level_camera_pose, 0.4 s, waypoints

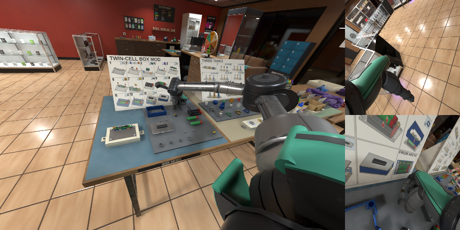R 60 395 624, 1 100 5, 42 -5 90, 0, tips 17 35 105, 19 56 107, 7 44 70, -10 40 62, -21 40 56. L -543 101 -4, 0 100 0, 95 0 -31, 96, tips 15 12 123, 21 -106 124, 4 -106 125, -13 -107 122, -28 -104 102. Base. Head -40 30. Camera 398, 5 59 81, 100 -9 0
R515599406501600505542495590000t500500500i500500500m500500500r500500500l500500500 L364525249500600500595500469096t500500500i500500500m500500500r500500500l500500500 B500500500 E500500

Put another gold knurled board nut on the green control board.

R515598406t501503499i501497499m500500496r500501497l500501497
